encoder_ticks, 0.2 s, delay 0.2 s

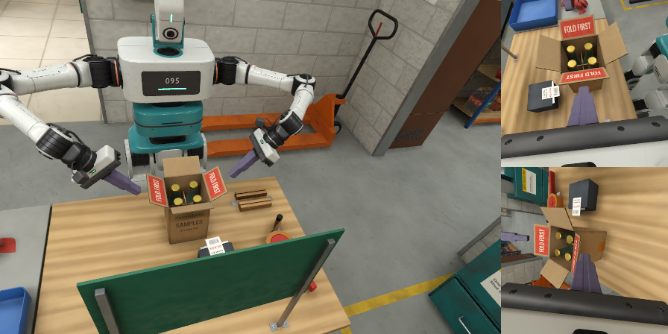R joints 108 58 -107 96 -47 64 29, 481 -167 1062, 2 64 -76, -3 -76 -64, 0. L joints 98 58 -93 98 -53 69 -57, 469 150 1063, -1 -64 -77, -100 3 0, 0. Torso joints 399. Base. Camera 1149 -168 1793, -65 36 -67, 34 93 17
3273,2710,829,3141,1517,2780,2381,0,3158,2705,987,3160,1445,2828,1396,0,399,0,0,2048

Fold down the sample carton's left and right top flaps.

3245,2649,828,3163,1491,2704,2434,0,3134,2647,981,3183,1407,2761,1453,0,399,0,0,2048
